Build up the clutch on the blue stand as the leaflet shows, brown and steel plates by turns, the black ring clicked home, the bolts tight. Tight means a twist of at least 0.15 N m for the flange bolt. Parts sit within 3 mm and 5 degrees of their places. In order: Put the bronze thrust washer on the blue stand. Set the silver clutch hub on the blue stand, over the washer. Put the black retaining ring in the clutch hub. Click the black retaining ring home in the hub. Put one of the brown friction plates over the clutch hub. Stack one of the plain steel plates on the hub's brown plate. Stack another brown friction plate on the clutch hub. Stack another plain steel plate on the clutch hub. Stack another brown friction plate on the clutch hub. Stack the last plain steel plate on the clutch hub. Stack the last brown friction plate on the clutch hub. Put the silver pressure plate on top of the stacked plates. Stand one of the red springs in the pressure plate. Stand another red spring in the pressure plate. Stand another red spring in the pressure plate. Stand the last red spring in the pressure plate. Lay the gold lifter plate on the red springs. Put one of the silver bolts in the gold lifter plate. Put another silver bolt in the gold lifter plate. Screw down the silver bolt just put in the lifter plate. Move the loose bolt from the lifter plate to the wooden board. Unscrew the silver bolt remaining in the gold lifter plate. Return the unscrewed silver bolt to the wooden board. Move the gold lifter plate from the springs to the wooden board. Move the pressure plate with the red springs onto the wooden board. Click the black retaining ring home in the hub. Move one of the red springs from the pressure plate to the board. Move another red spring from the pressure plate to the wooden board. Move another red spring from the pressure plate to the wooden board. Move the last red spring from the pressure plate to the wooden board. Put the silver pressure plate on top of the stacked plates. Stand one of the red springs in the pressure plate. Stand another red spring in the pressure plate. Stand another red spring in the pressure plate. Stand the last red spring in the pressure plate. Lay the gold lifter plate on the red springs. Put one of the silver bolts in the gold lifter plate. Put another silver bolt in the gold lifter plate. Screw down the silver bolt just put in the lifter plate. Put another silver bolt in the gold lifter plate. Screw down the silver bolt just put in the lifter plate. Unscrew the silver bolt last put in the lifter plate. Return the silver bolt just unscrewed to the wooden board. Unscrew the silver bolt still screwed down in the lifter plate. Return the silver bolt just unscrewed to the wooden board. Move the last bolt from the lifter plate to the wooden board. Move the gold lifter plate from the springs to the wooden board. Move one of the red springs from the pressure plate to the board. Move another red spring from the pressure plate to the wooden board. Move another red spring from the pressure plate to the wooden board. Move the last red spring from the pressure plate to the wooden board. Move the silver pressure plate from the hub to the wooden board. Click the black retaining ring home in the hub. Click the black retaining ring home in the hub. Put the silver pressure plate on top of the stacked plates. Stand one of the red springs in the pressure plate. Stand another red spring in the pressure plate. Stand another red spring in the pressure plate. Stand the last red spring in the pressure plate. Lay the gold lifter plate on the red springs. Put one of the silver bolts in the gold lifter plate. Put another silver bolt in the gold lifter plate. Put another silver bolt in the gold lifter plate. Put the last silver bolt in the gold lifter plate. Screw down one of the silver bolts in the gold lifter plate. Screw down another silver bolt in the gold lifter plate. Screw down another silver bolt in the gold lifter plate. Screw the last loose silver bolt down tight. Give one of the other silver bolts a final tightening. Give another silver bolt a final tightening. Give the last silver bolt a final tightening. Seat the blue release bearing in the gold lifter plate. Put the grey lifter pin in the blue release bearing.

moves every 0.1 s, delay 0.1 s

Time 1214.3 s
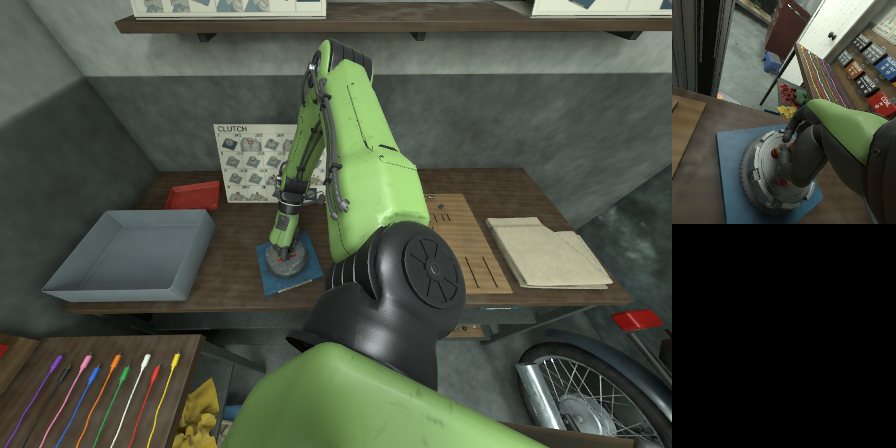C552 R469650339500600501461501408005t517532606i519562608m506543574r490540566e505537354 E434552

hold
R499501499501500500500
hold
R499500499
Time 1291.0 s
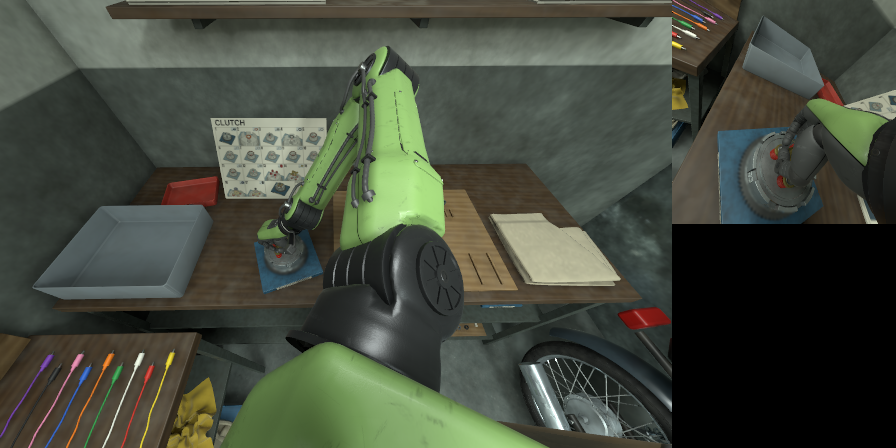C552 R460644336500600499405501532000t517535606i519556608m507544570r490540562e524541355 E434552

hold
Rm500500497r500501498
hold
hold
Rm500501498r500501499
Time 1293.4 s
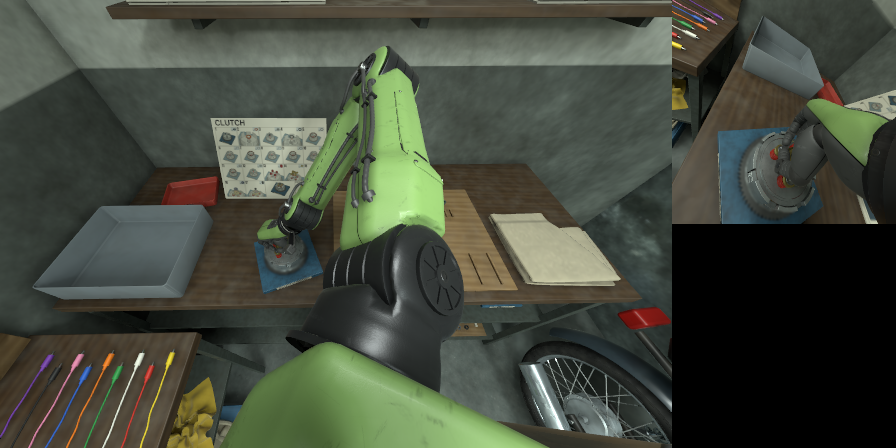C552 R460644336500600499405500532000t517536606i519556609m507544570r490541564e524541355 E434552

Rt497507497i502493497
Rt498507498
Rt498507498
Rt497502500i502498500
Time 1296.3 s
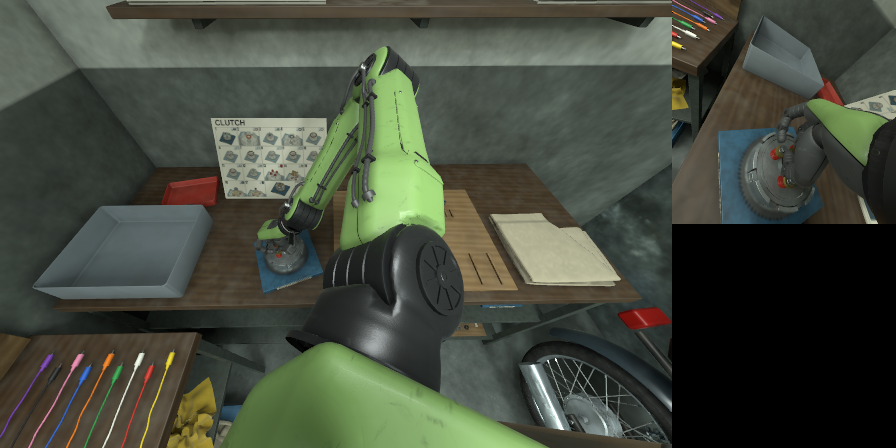C552 R460644336500600499405501533000t509535606i527557608m507544571r490541564e525541355 E434552

Rt507499500i492501500
Rt505501500i496498500
Rt502504499i500494499
Rt501507498i501492498
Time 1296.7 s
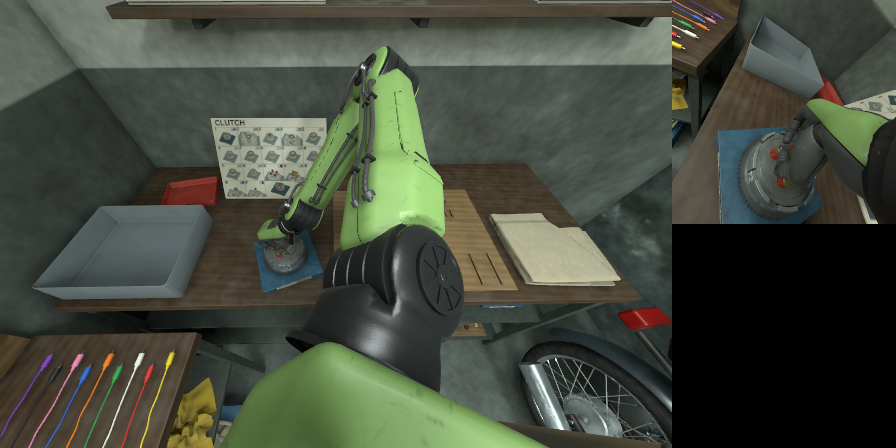C552 R460644336500600499405501533003t518533606i518560609m507544571r490541564e524541355 E434552

Rt499506499i501493498
hold
Rt498506498
Ri502494497
Rt498506497i503493497
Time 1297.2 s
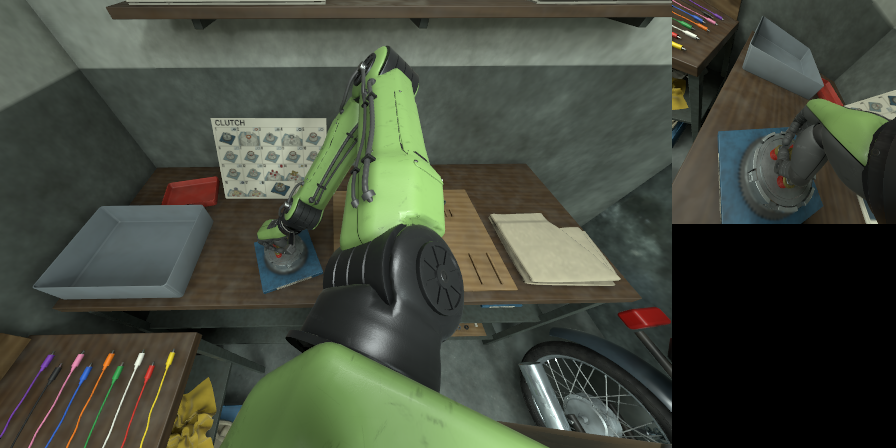C552 R460644336500600499405500533000t518535607i519556609m507544571r490541564e524540355 E434552

Rt497507497
Ri502493497
Rt499508497i501493497
Rt499507498
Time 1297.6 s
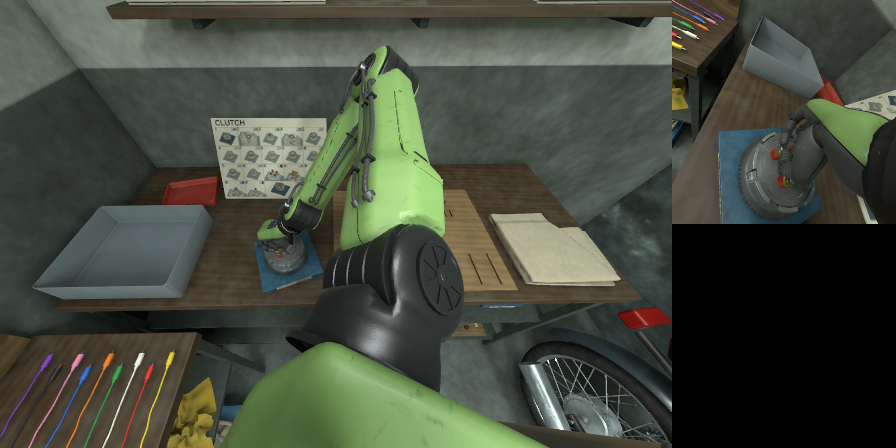C552 R460644336500600499405501532000t514536607i523555609m507544571r490541564e524540355 E434552

Rt497502500i502499500
Rt495499500i502502500
Rt496498499i503503500
Rt499497499i501505500
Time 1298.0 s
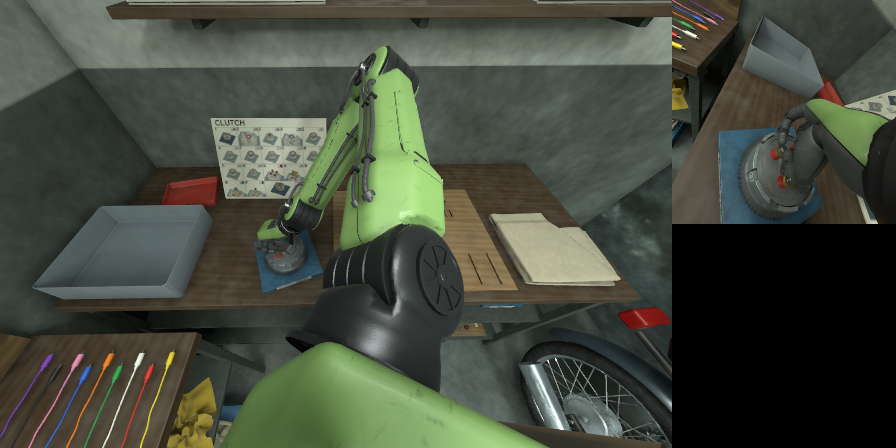C552 R460644336500600499405500533000t510537607i526553608m507544571r490541564e524541355 E434552

Rt504497499i497505500
Rt507497500i492504500
Rt509498500i492503500
Rt506500500i495499500
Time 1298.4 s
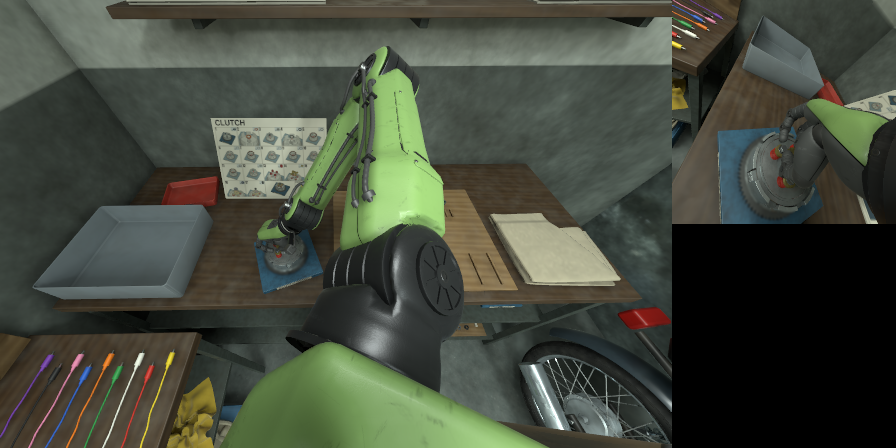C552 R460644336500600499405501533003t513534606i524560609m507544571r490541564e524541355 E434552

Rt502503499i498495499
Rt500506499i500492498
Rt499506499i501492498
hold
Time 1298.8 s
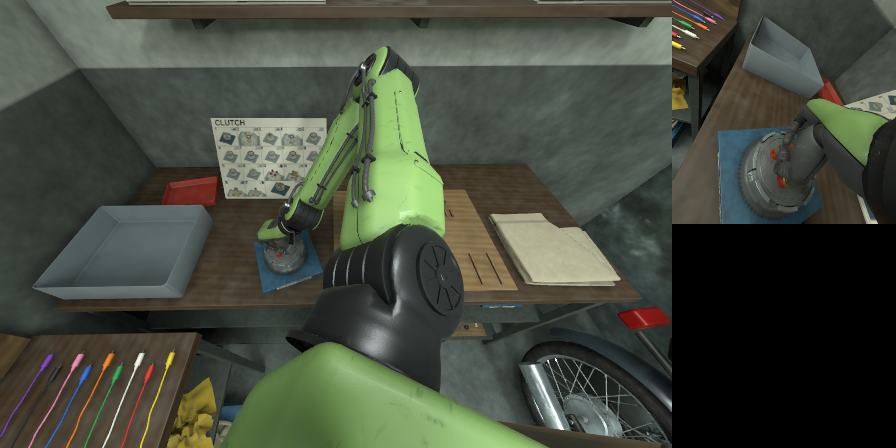C552 R460644336500600499405501533001t518535606i518557608m507544571r490541564e524541355 E434552

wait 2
Rt499506497
Ri502494497
Rt498506497
hold
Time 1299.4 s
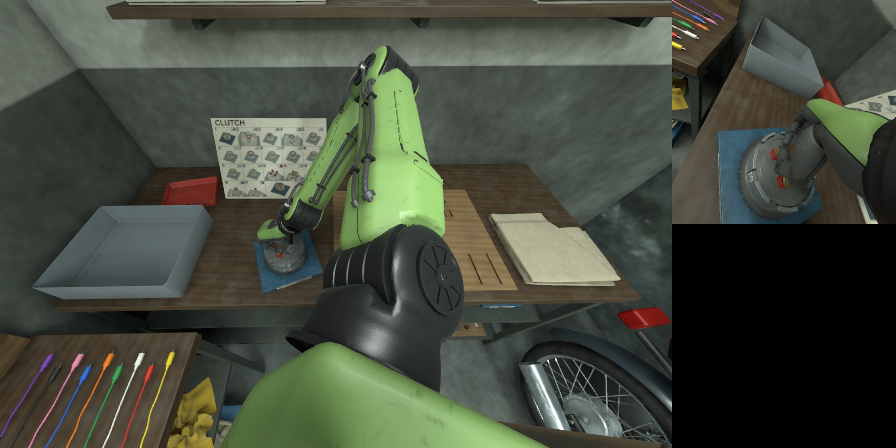C552 R460644336500600499405500533000t518535607i519556609m507544571r490541564e524540355 E434552

hold
Rt499500500i501499500
Rt499499499i501501499
Rt499498499i502504499
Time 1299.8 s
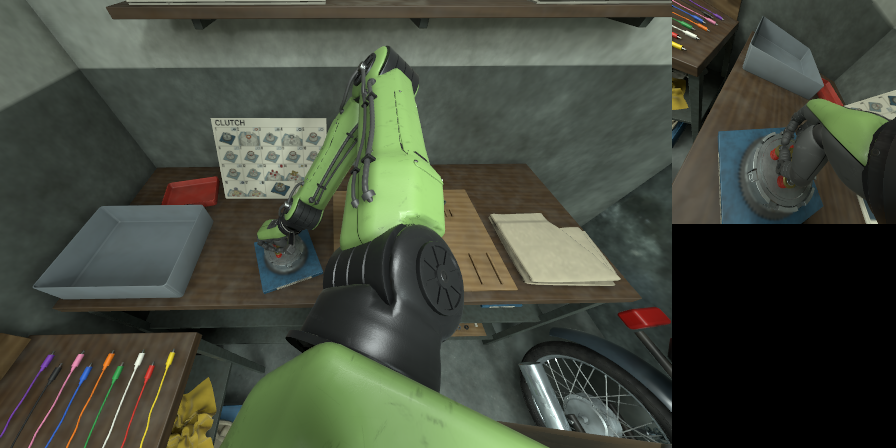C552 R460644336500600499405500533000t516535606i521556609m507544571r490541564e524541355 E434552

hold
Rt501498500i499503500
Rt503499500i497501500
Ri496501500
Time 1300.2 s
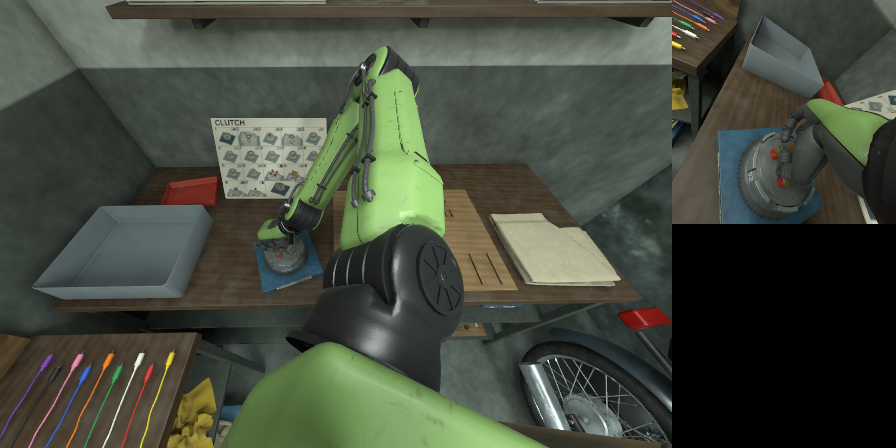C552 R460644336500600499405501533004t515533605i522560608m507544571r490541564e524541355 E434552

Rt503500500i498499500
Rt501502500i499497500
Rt501505499i501493499
Rt500507499i501492499
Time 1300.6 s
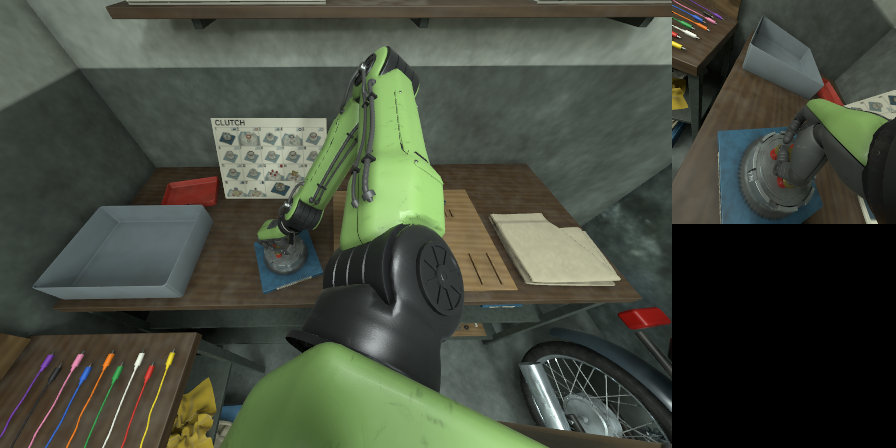C552 R460644336500600499405501533003t518533606i519559608m507544571r490541564e524541355 E434552

Rt499506499i501493498
hold
hold
hold
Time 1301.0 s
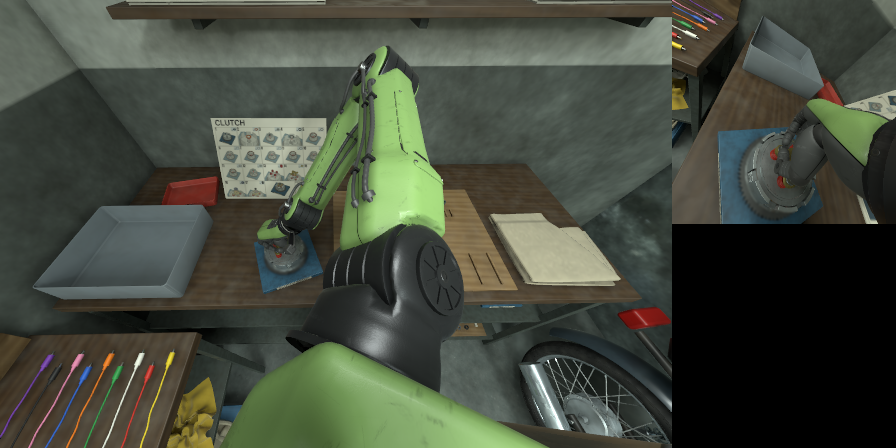C552 R460644336500600499405500533000t517535607i519556609m507544571r490541564e524540355 E434552

hold
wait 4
Rt501504498i501496498
Rt501501498i501500499
Rt500498499i500504500
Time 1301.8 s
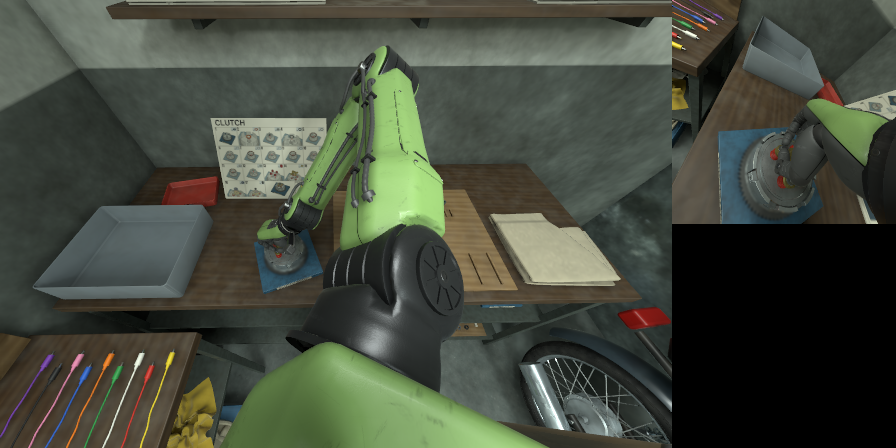C552 R460644336500600499405501533000t517535607i519556609m507544571r490541564e524540355 E434552

hold
Rt500498500
hold
Ri500501500
Ri500500499
Ri500501500m500500501r500500501
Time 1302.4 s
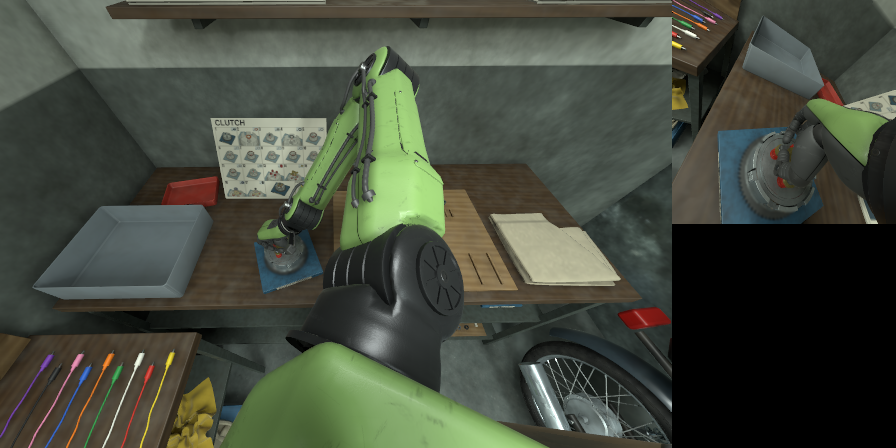C552 R460644336500600499405501533004t517533606i519560608m507544571r490541564e524541355 E434552

Rt500499500i499502499m500499503r500499502
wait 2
R500499500500501500500
R500499501501502500500
hold
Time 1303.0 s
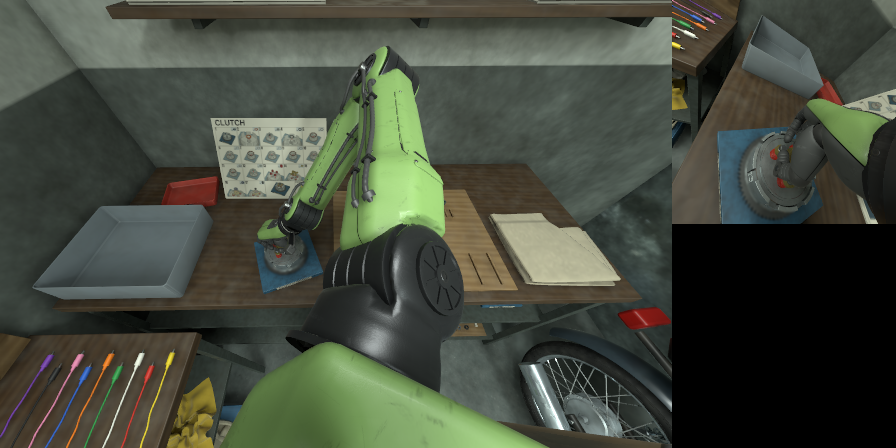C552 R460644336500600500406500533005t517532606i518562608m507543574r490540566e524541355 E434552

hold
hold
Rt500504500i500495500
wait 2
Rt500499500i500495500
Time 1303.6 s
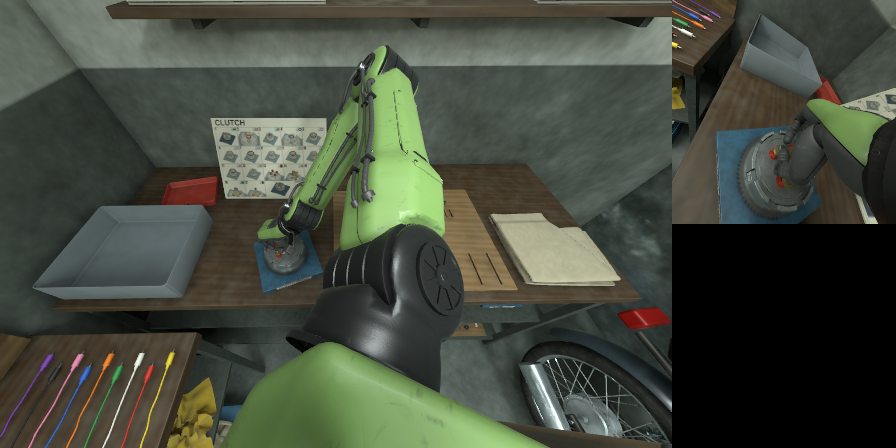C552 R460644336500600500406500534001t517535606i518559608m507543574r490540566e524540355 E434552

Rt500497500i500495500
hold
Rt500501500i500499499
Rt501504499i501498498m500500498r500501498
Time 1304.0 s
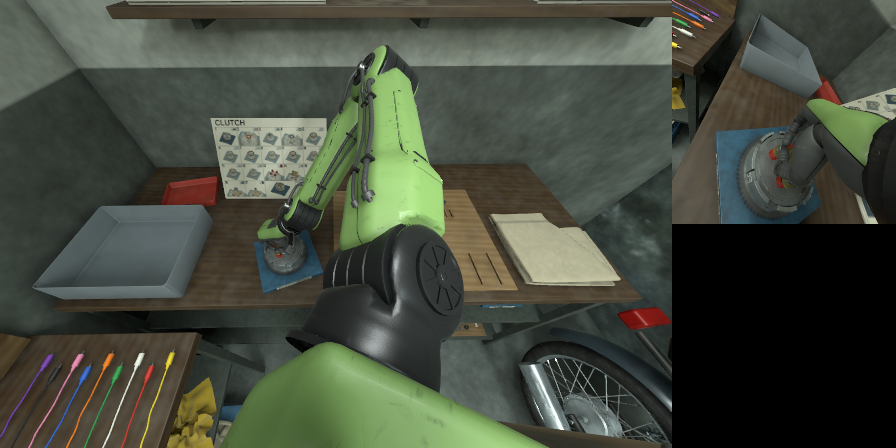C552 R460644336500600500406500534001t517533606i519555608m507543574r490540566e524540355 E434552

Rm500500497r500500497
Rt501504498i501496498m500500497
Rm500500497r500500497
Rm500500497r500500497
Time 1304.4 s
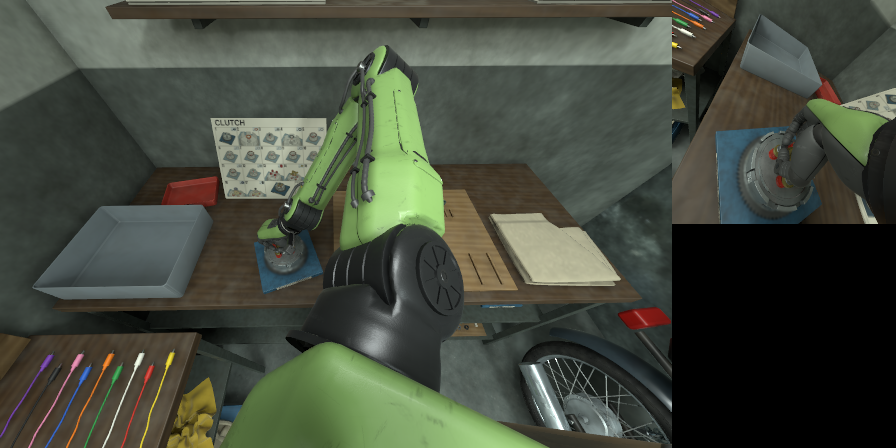C552 R460644336500600500406500534000t518535606i519555608m507543571r490540563e524540355 E434552

Rm500500497
Rm500500497r500500497
hold
Rm500500497r500501498
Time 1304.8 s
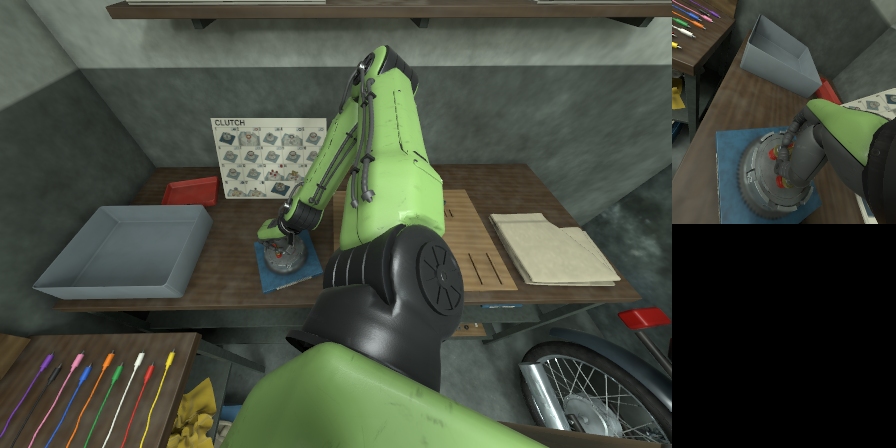C552 R460644336500600500406500534000t518535606i519555608m507543567r490540559e524540355 E434552

hold
hold
Rm500501499r500501499
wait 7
Ri500497499m500500501r500500501
Rt500499500i500503500m500500502r500500502
Rt500498500i500505500m500500503
Rt501498500m500500503r500499502
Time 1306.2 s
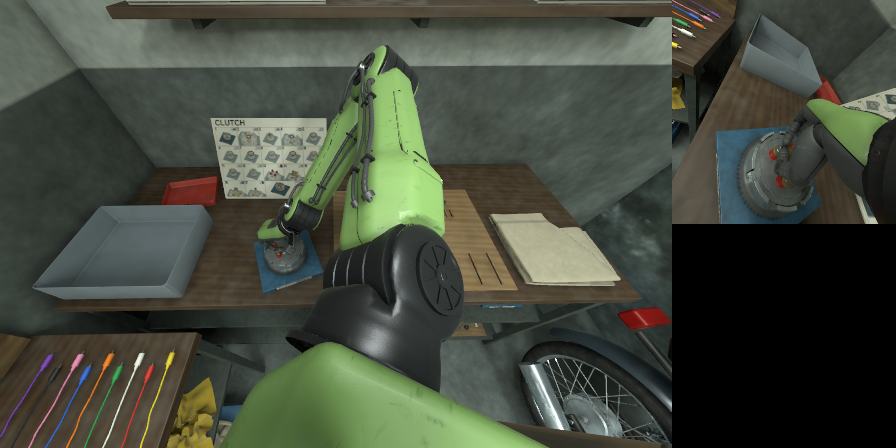C552 R460644336500600500406500534001t518534606i519556608m507544565r490542559e524540355 E434552

Rt502498500i499503500r500499502
Rm500500502r500499502
Rm500500502r500500502
Rt501502500i500497500
Rt500504499i501494499r500500501
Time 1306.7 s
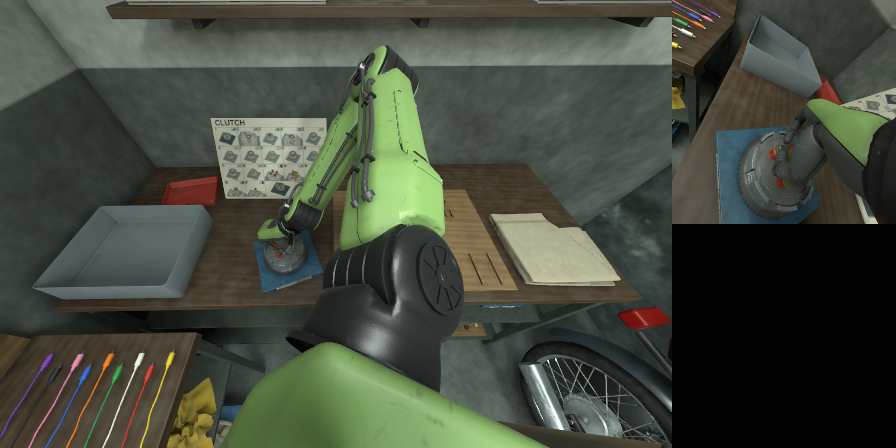C552 R460644336500600500406500534005t519532606i518560608m507544569r490541561e524540355 E434552

Rt500507498i501491498m500500501r500500501
Rt498506498
Ri501494498r500500501
Rm500500501
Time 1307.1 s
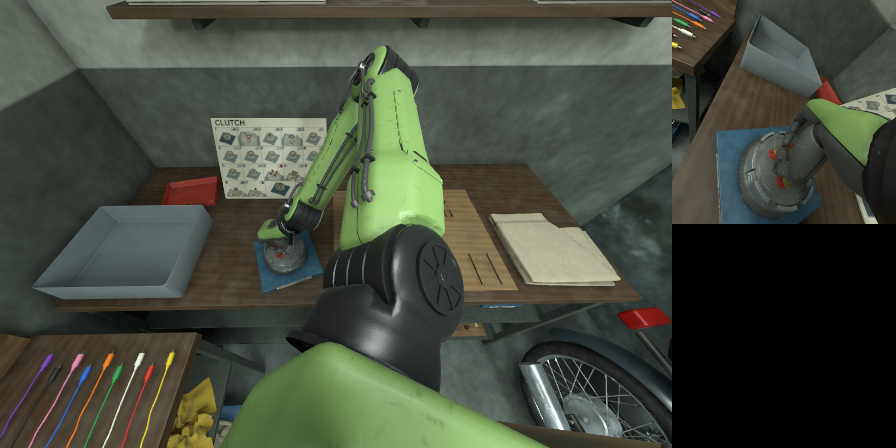C552 R460644336500600500406500534000t519535606i519556608m507544570r490541562e524540355 E434552

Rt498505498i502494498
Rt497506498
Ri503494498
Rt497507497i502494497
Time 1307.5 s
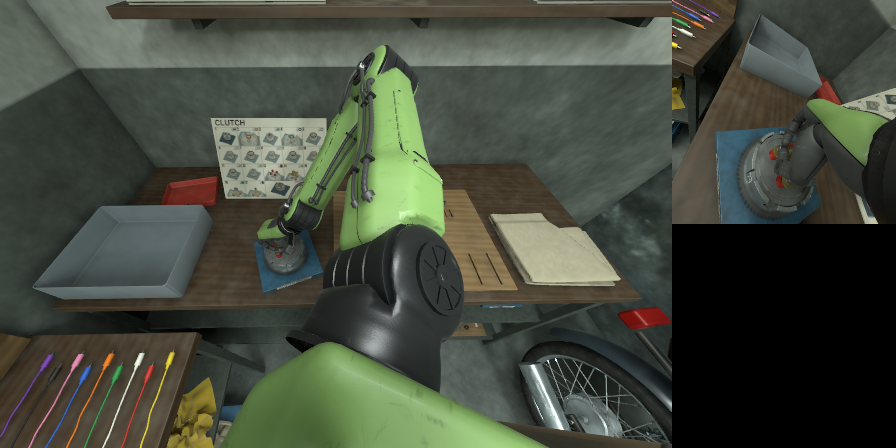C552 R460644336500600500406500534000t517535607i520555608m507544571r490541563e524540355 E434552

hold
Ri500494497
Rt497501500i501499500r500500501
Rt496499500i503501500
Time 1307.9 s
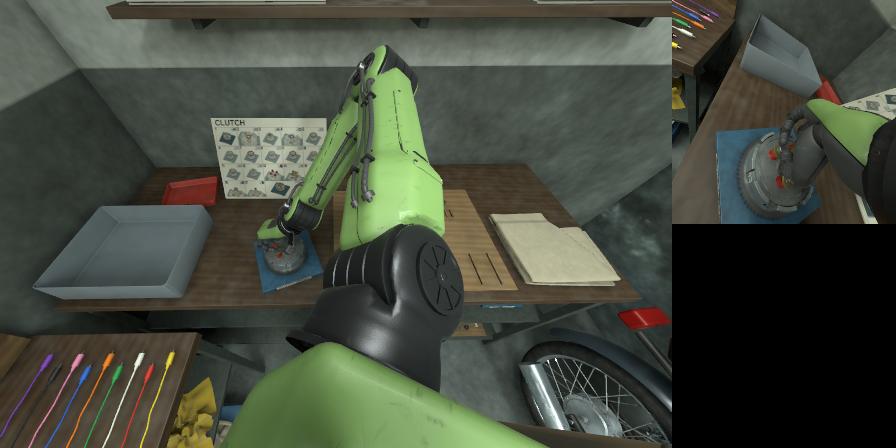C552 R460644336500600500406500534000t513536607i524554608m507544571r490541563e524540355 E434552

Rt496499500i504503500
Rt499498500i502504500
Rt503497500i497505500
Rt507497500i492504500
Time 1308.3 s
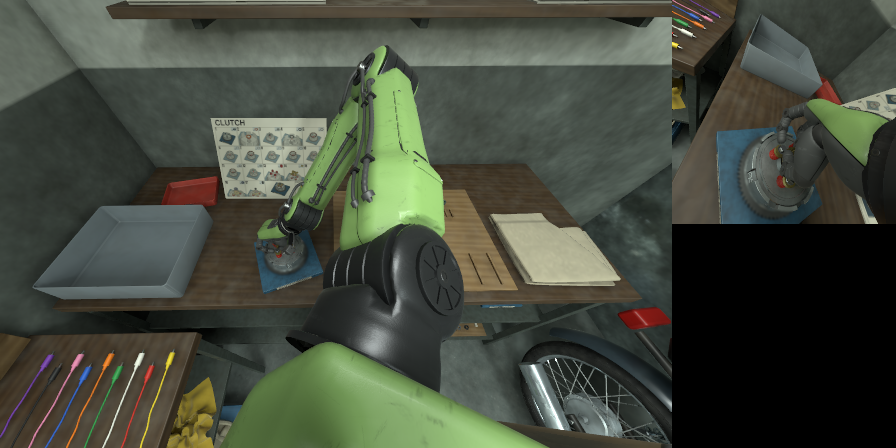C552 R460644336500600500406500534000t510535606i528556608m507544571r490541564e524540355 E434552

Rt509498500i492503500
Rt507500499i495500499
Rt503502499i498496499
Rt500505498i500492498
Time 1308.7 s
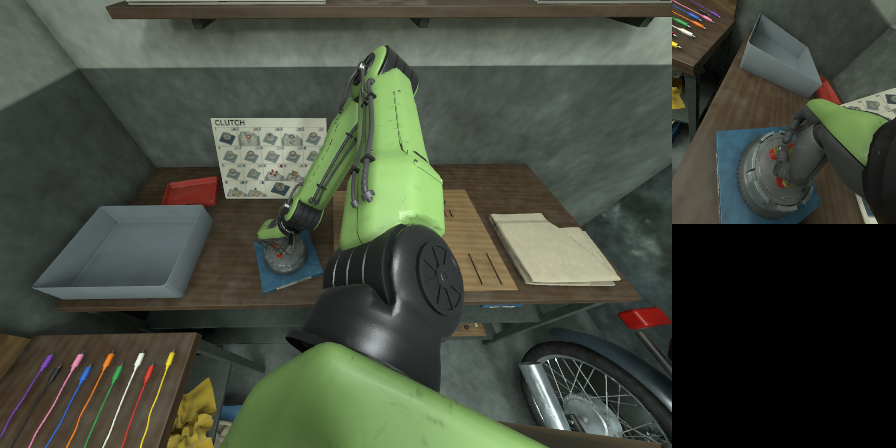C552 R460644336500600500406500534004t519533606i519560608m507544571r490541564e524540355 E434552

Rt500507498i501491498
Rt499505499
Rt498505498
Rt498506498
Rt497506497i502494497
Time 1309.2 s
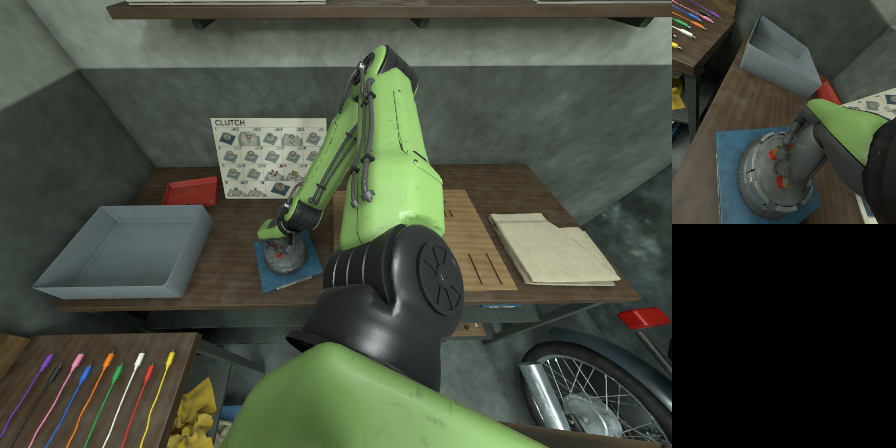C552 R460644336500600500406500534000t519534607i519556608m507544571r490541564e524540355 E434552

Ri503494497
Rt497507497
Ri502493497
hold
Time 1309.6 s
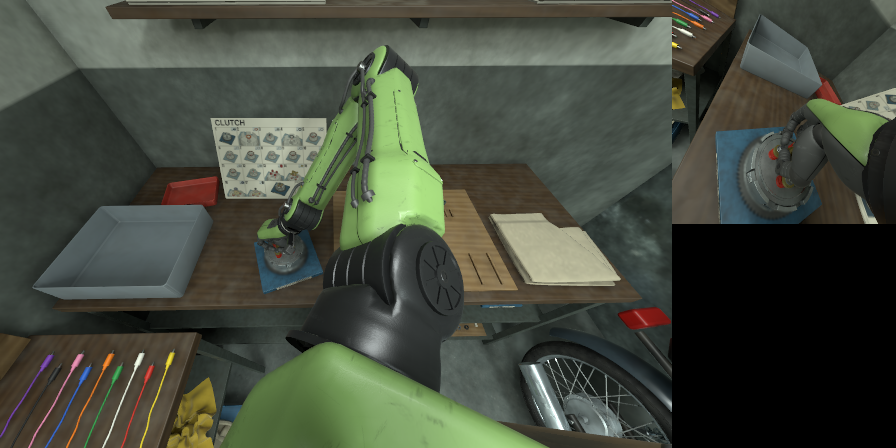C552 R460644336500600500406500534000t516535606i522555608m507544571r490541564e524540355 E434552

Rt499507497
Rt496500500i502500500
Rt495499500i504503500
Ri503503500
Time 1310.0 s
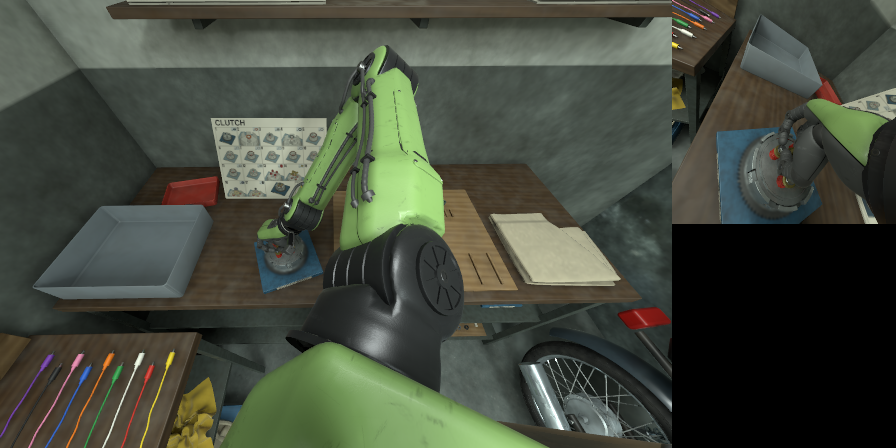C552 R460644336500600500406500534000t513536607i525554608m507544571r490541564e524540355 E434552

Rt501497500i499505500
Rt505497500i494504500
Rt509497500i491503500
hold
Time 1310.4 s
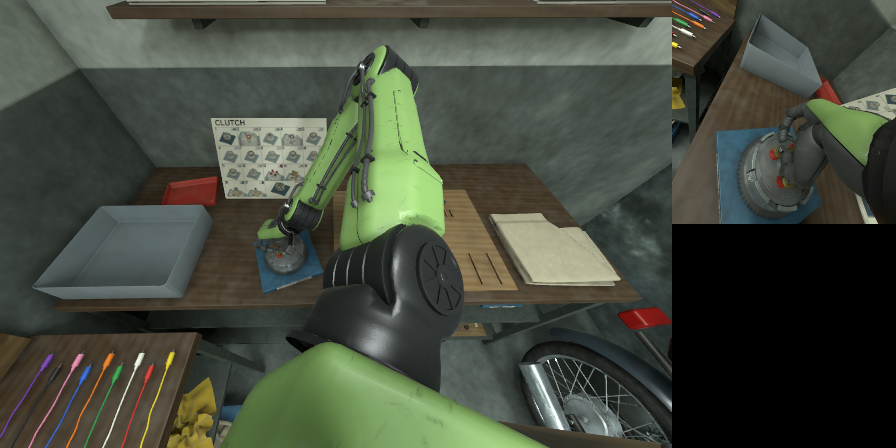C552 R460644336500600500406500534002t512534606i525559608m507544571r490541564e524540355 E434552

Rt505501499i497498499
Rt501504499i500494499
Rt500507498i501491498
Rt499506498
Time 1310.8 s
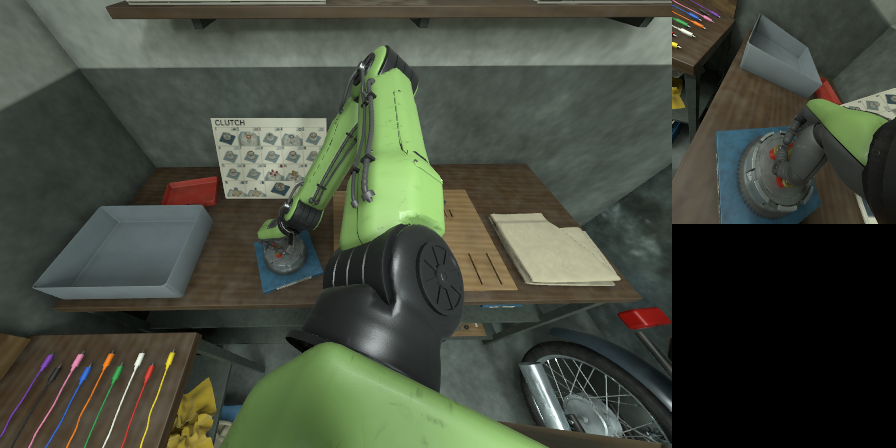C552 R460644336500600500406500534002t520534606i519558607m507544571r490541564e524540355 E434552

Rt498505498
Ri501494497
Rt497506498i502494497
hold
Rt497507497i503494497
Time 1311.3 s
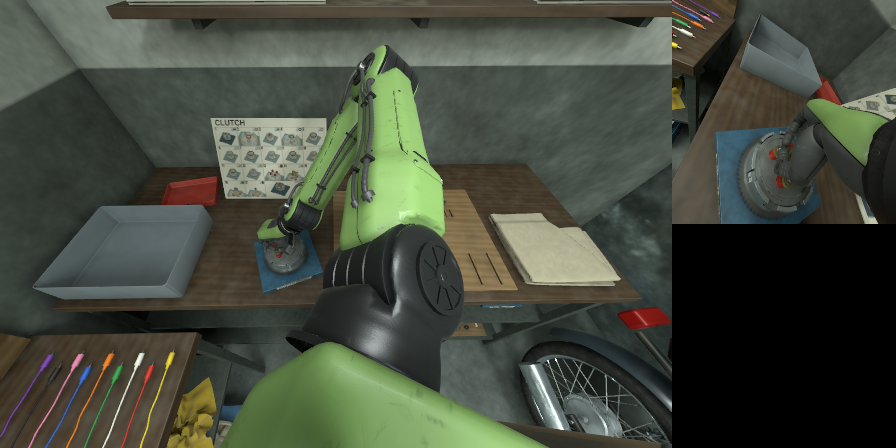C552 R460644336500600500406500534000t517535607i519555608m507544571r490541564e524540355 E434552

hold
Rt498507497i502493497
hold
Rt497501500i502499500
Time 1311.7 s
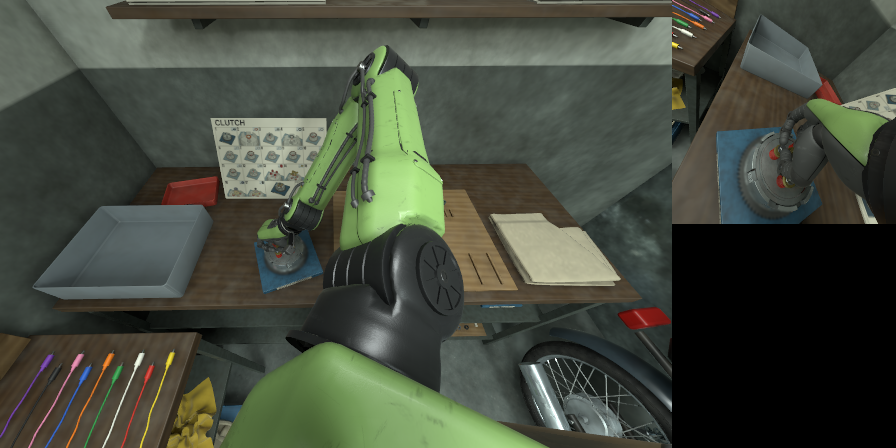C552 R460644336500600500406500534000t514536607i524554608m507544571r490541564e524540355 E434552

Rt496499500i503502500
Rt495499499i503503499
Rt499498500i501504500
Rt504497499i496504500
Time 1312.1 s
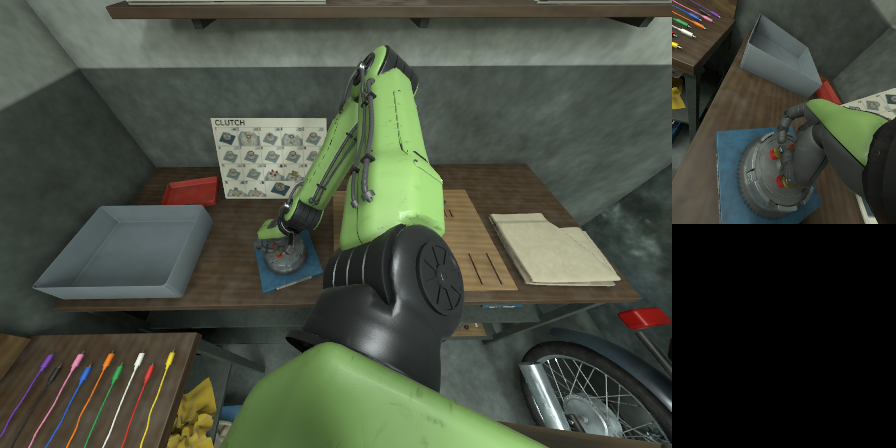C552 R460644336500600500406500534000t510536606i527556607m507544571r490541564e524540355 E434552

Rt508497500i492504501
Rt509498500i492503500
Rt506500500i496499500
Rt502503499i499495499
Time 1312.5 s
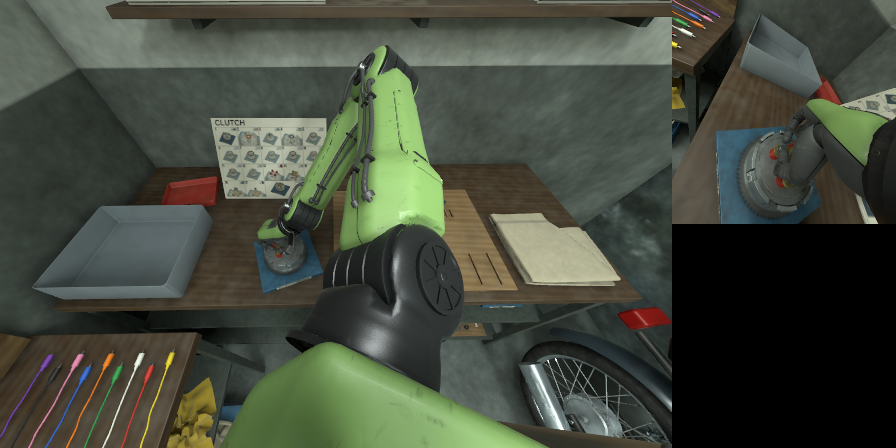C552 R460644336500600500406500534004t519533606i519560608m507544571r490541564e524540355 E434552

Rt500506498i501492498
Rt499506499i501492498
hold
Rt498505498
Rt498506497i501494497
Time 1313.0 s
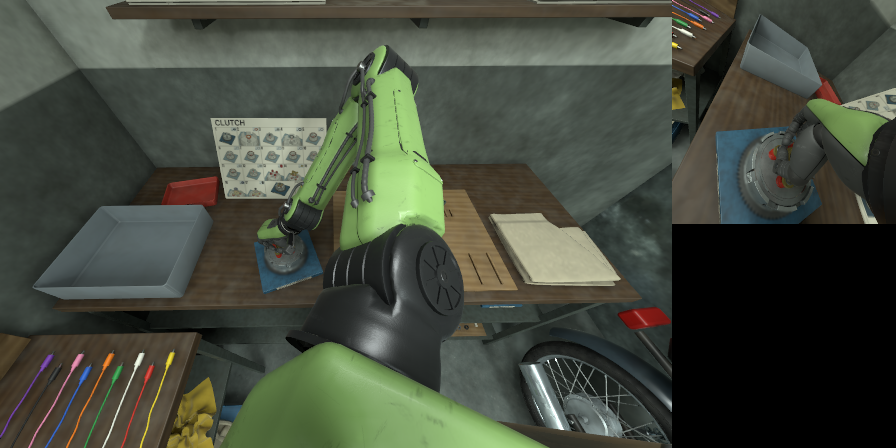C552 R460644336500600500406500534000t519534607i519556608m507544571r490541564e524540355 E434552

Rt497506497i502494497
Rt497507497
Rt497507497i502494497
Ri502493497
Rt498507497
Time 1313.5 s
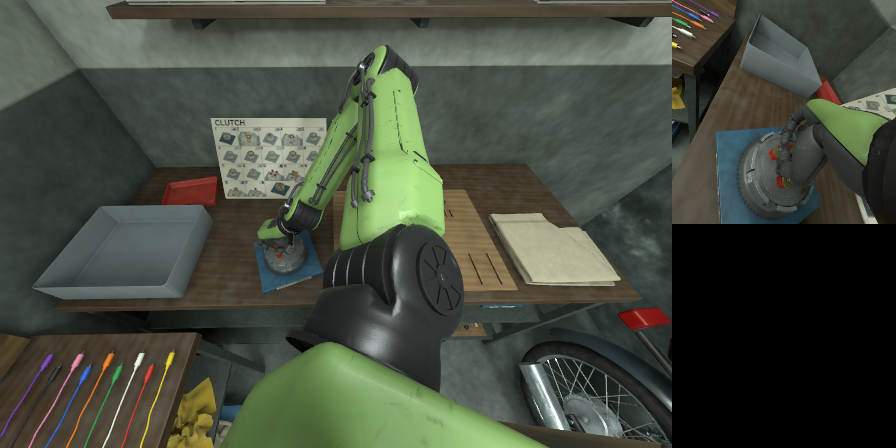C552 R460644336500600500406500534000t515535607i522555608m507544571r490541564e524540355 E434552

Rt497502499i502498499
Rt496500500i502501500
Rt496499500i503503500
Rt498498500i501504500
